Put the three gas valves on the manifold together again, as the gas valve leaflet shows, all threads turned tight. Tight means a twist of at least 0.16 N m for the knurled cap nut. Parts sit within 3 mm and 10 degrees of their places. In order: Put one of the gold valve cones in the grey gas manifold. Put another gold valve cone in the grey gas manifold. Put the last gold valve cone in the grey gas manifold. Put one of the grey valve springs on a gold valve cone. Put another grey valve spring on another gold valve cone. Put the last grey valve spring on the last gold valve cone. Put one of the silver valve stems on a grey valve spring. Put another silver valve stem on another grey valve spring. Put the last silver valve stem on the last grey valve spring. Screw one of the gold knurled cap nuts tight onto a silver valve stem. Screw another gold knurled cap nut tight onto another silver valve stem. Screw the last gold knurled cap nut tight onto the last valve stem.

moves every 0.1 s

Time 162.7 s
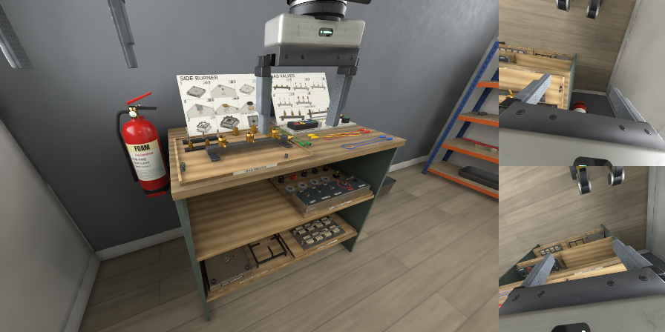C530 R519519315500600500405500470110e583482286 L443498316500600500405500469110e431474252 E482530

hold
R500498500 L500498500
R500494500e500494500 L500494500e500494500
R500487500e500487500 L500488500e499486499
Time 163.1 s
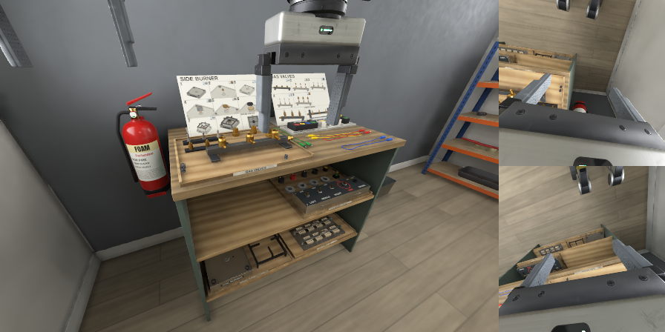C530 R519519315500600500405500470110e583482286 L443498316500600500405500469110e431475252 E482530

R500482500e500481500 L500482500e499481500
R500478500e500479500 L500477500e501480501
R500475500e499478500 L500474500e503480502
R500475500e499479500 L500476500e503480502
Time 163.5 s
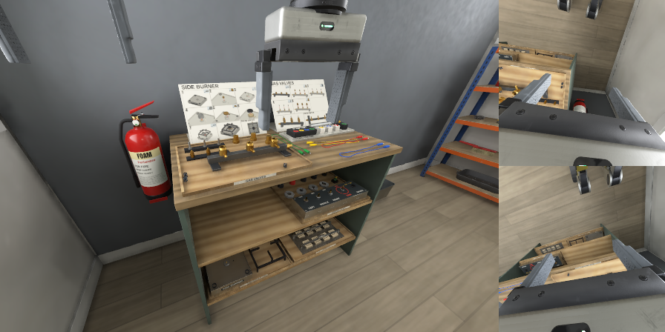C530 R519518315500600500405500470110e583482286 L443497316500600500405500469110e432475252 E482530

R500478500e499479500 L500479500e501480501
R500480500e500480500 L500480500e500480500
R500480500e500480500 L500480500e500480500
R500482500e500480500 L500481500e499480500
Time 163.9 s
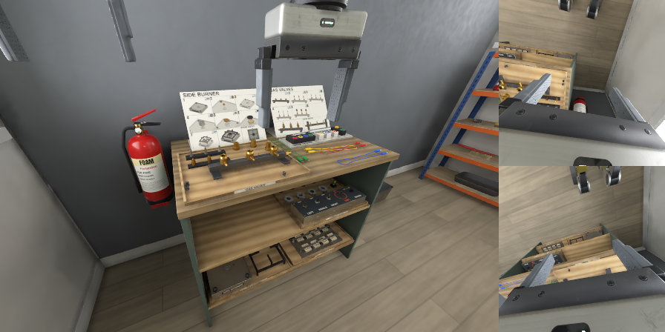C530 R519517315500600500405500470110e583482286 L443496316500600500405500469110e432475253 E482530

R500482500e500480500 L500481500e499480500
R500481500e500480500 L500481500e500480500
R500480500e500481500 L500481500e500480500
R500480500e500481500 L500480500e500480500
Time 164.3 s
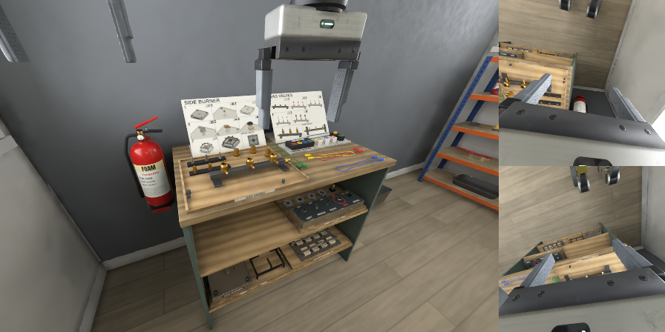C530 R519517315500600500405500470110e583482286 L443497316500600500405500469110e432475253 E482530

R500481500e500480500 L500480500e500480500
R500481500e500480500 L500481500e500480500
R500481500e500481500 L500481500e500480500
R500483500e501481501 L500483500e498480499
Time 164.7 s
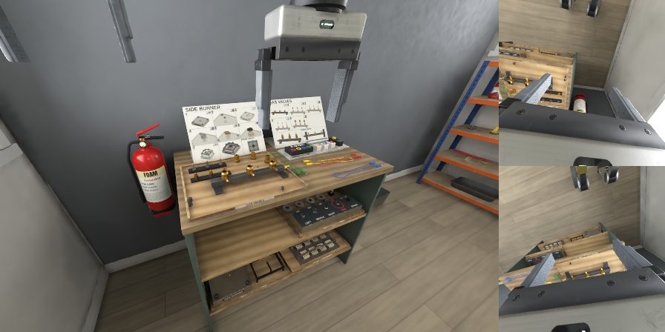C530 R519518315500600500405500470110e583482286 L443497316500600500405500469110e432475253 E482530

R500488500e502483501 L500488500e496480497
hold
hold
hold
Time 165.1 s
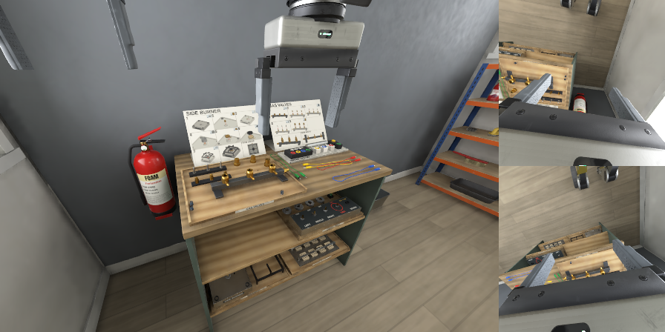C530 R519520315500600500405500470110e583482286 L443499316500600500405500469110e431474252 E482530

hold
L500499500
hold
B505500500
B515500499
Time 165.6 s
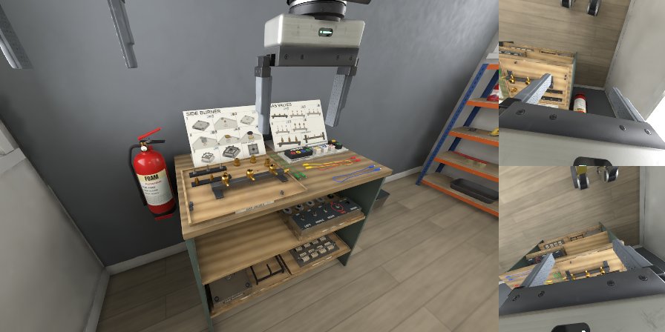C529 R519519315500600500405500470110e583482286 L443498316500600501405500469110e431474252 E482530

B528500497
B540500496
B550500496
B557500496
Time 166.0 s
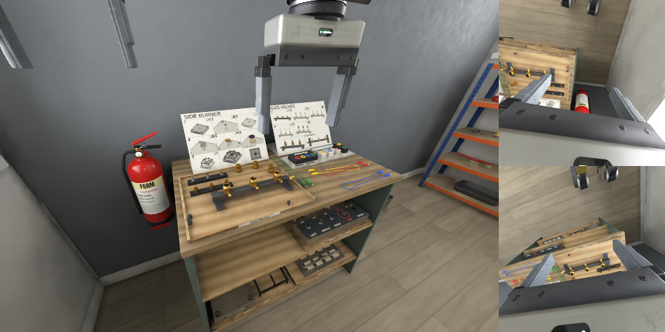C530 R519519315500600500405500470110e584482284 L443498316500600500405500469110e432474249 E482530

R500500501 B561500495
B562499494
B561499495
B557500495
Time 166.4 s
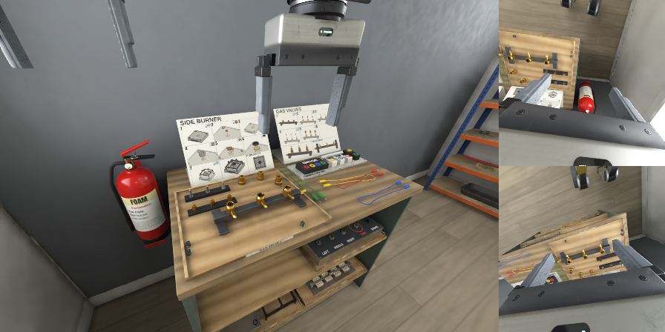C530 R519519315500600500405500470110e584482283 L443498316500600500405500469110e432474249 E482530

B550500496
B541500496
B530500497
B518500498
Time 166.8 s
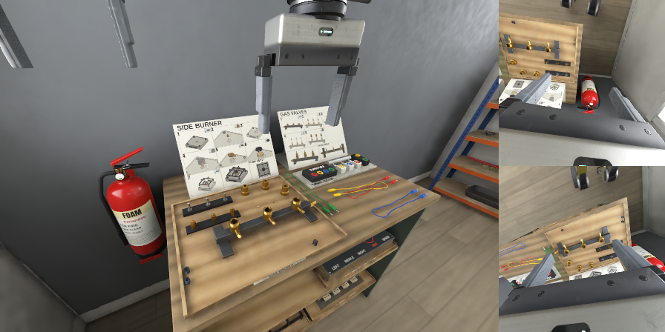C530 R519519315500600499405500470110e583482285 L443499316500600500405500469110e432474250 E482530

B507500501
B500500508
B499500519
B500500532
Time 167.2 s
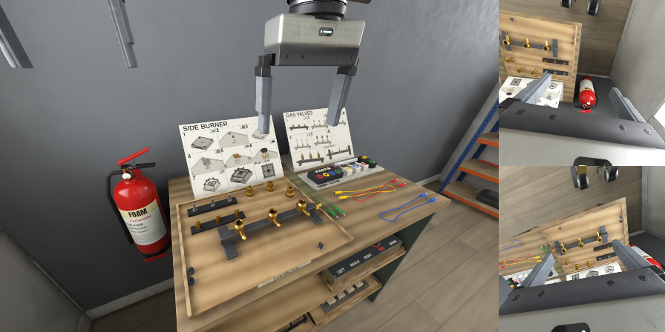C530 R519519315500600500405500470110e584482286 L443498316500600500405500469110e432474253 E482530

R498500501 B500500543
L498500500 B500500553
B501500562
L499500499 B501500568
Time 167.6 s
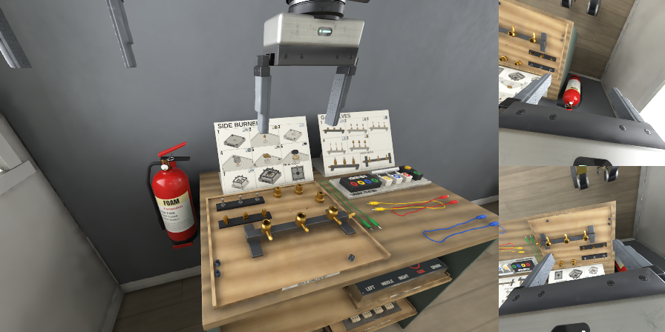C530 R519519315500600500405500470110e583482287 L443498316500600500405500469110e431474252 E482530

B500500572
B500500575
B500500575
R499500500 B500500572
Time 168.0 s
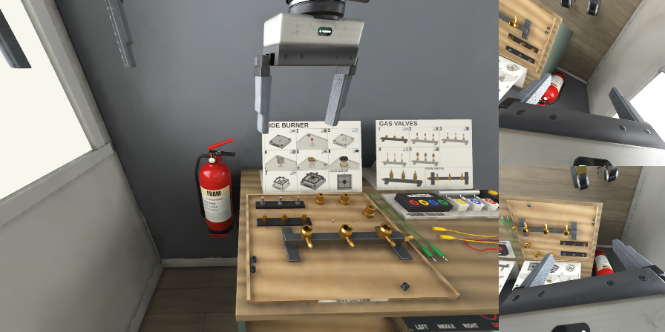C530 R519519315500600500405500470110e583481286 L443498316500600500405500469110e431474252 E482530

B500500567
B500500561
R501500500 B500500552
B500500542
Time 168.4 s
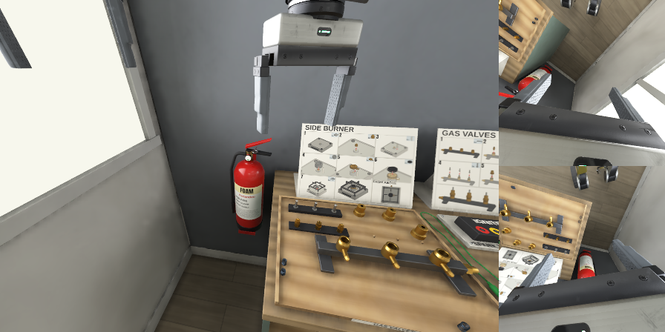C530 R519519315500600500405500470110e584481285 L443498316500600500405500469110e432474253 E482530

B500500531
R501500500 L501500500 B500500519
hold
R502500500 L502500501
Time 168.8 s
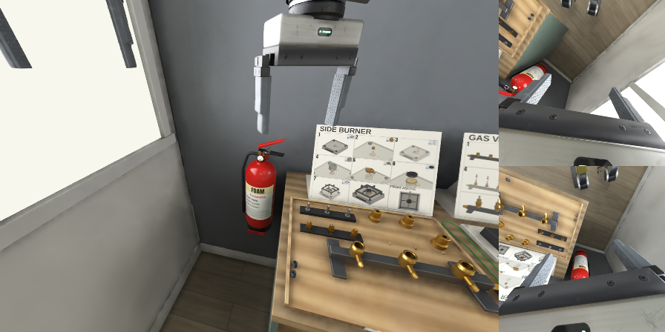C530 R519519315500600500405500470110e583482287 L443498316500600500405500469110e431474252 E482530

hold
hold
hold
E497500
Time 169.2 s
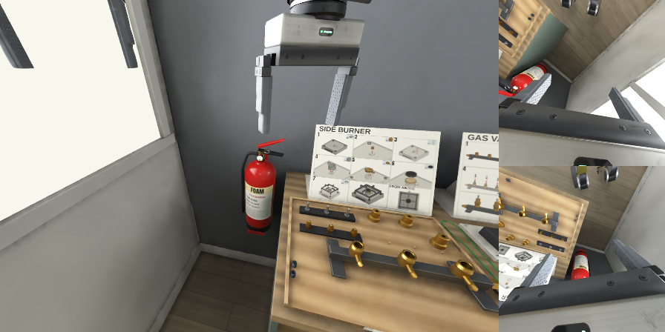C530 R519519315500600500405500470110e583482286 L443498316500600500405500469110e431474252 E482530

E483503
E465507
L500500500 E456509
E465507
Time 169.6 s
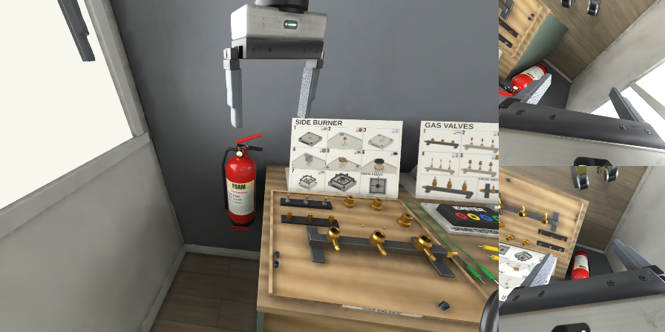C531 R507519318500600500410500457110e574481298 L431498308500600500410500457110e428473243 E474531

hold
hold
hold
hold
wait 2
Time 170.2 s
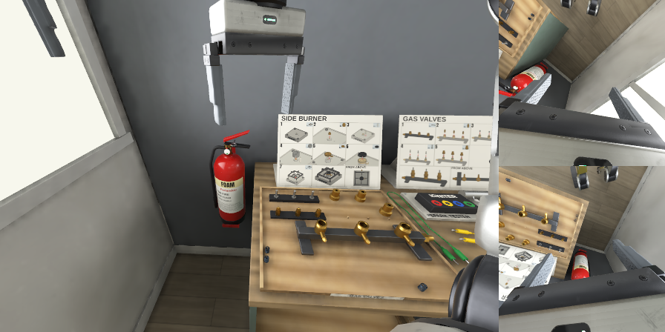C532 R502518318500600500412500453110e571481301 L428498305500600500412500453110e428473239 E471532

R502507503500500500460
R505516508500500500460
R508528514500503500460
R511538519500506500460e512515509
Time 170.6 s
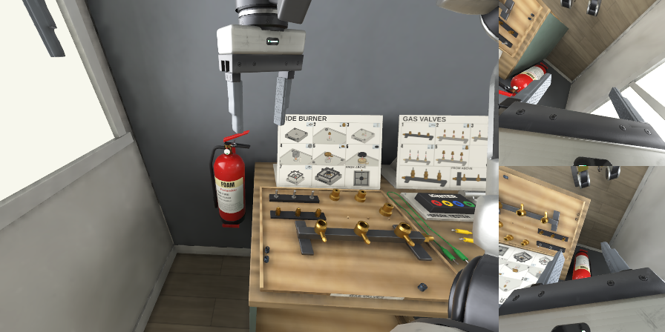C532 R504525321500600500411500455065e573484303 L428498305500600500412500453110e428473240 E471532

R513544521500508500500
R513547522500510500500e514526514
R513548523500511500500e513528514
R513548524500511500500e512529513
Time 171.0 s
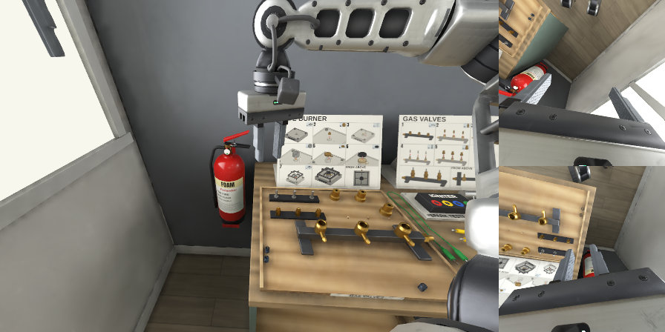C532 R510546331500600499405500468030e579494309 L427497305500600500412500453110e428473239 E471532

R514547523501510500500e511530512
R514548523501510500500e510531511
R513548523500510500500e508529510
R513548522500511500500e505525508
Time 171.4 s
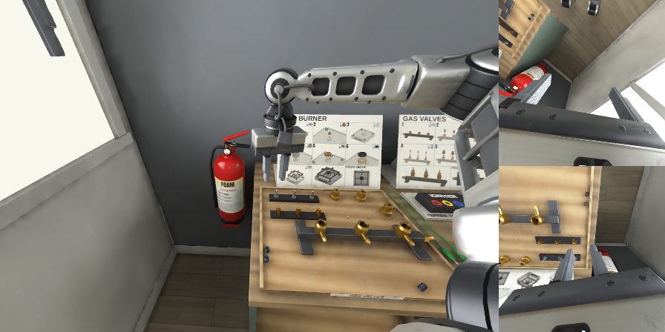C532 R516568341500600499401500483030e583508314 L428498305500600500412500453110e428473239 E471532

R512548521501511500500e504526507
R511549519501510500500
R509548517500510500500
R508543514500510500500e498520506
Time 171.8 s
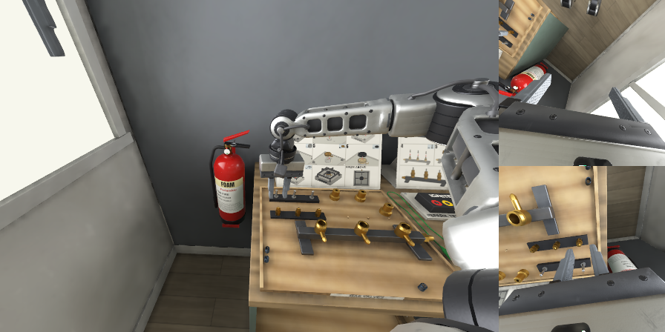C532 R521589350500600500400500500030e583518317 L428497305500600500412500453110e428473239 E471532

R506533509501507500500e500518504
R504521505
R501510502
R500503501500500501500
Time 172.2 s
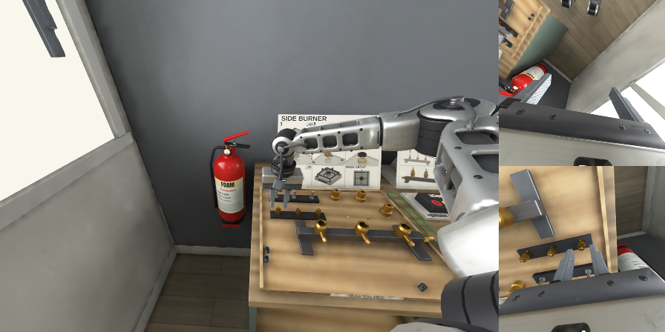C532 R523600352500600500400500506030e583523318 L428498305500600500412500453110e428473239 E471532

hold
hold
hold
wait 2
R501506499
